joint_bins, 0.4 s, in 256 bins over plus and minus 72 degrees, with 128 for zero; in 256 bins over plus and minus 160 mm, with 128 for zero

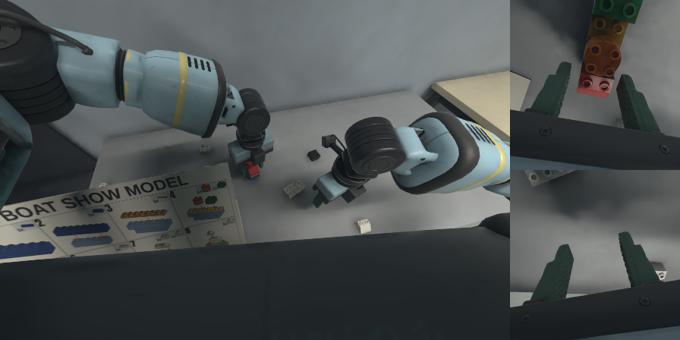R joints 94 53 -75 137 77 -97 56, 350 -204 81, 0 0 -100, 43 -90 0, 50. L joints 132 4 -120 91 106 -61 104, 473 -16 58, -1 0 -100, 42 -91 0, 50. Torso joints 392. Base. Head -4 58. Camera 188 -5 501, 53 -4 -85, -7 -100 0

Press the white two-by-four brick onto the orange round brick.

131 122 126 122 128 128 91 115 136 142 130 140 133 125 132 116 127 128 128 128 128 128
